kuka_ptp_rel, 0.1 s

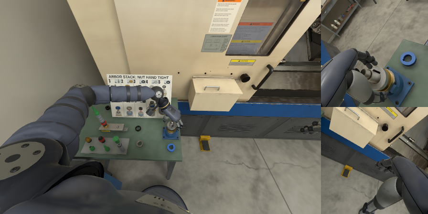R joints 5 67 19 130 71 -89 22, 423 -359 345, 0 0 -100, 98 17 0, 96, tips 15 -12 123, 21 106 124, 4 106 125, -13 107 122, -28 104 102. L joints 65 41 -88 91 103 -52 -59, 479 101 106, 0 -1 -100, 11 99 -1, 64, tips 15 -7 124, 24 -86 126, 6 -87 125, -10 -41 61, -21 -38 56. Torso joints 852. Base. Head 22 50. Camera 122 29 699, 60 24 -77, 37 -93 0

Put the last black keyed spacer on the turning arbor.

L: GRIP(64.7)
